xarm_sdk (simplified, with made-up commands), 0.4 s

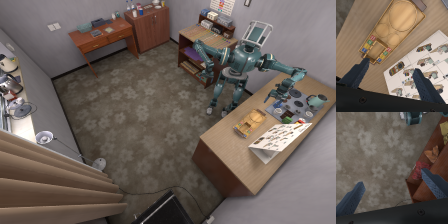R 325 -342 204, 0 0 -100, 0 100 0, 110. L 564 235 314, 20 -4 -98, 14 99 -1, 84. Base. Camera 1501 -378 1298, -51 -18 -84, -30 95 -3
right.set_servo_cartesian([324.9, -342.1, 204.1, 179.9, 0.0, -179.9])
right.set_gripper_position(850)
left.set_servo_cartesian([564.1, 234.7, 314.3, -179.4, 11.6, 172.0])
left.set_gripper_position(651)
base.move(0.0, 0.0, 0.0)

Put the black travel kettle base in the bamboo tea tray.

right.set_servo_cartesian([324.9, -342.2, 204.4, 180.0, 0.0, -179.9])
left.set_servo_cartesian([491.8, 303.3, 287.8, -179.4, 9.6, 180.5])
left.set_gripper_position(314)
base.move(0.1, 0.0, 0.0)
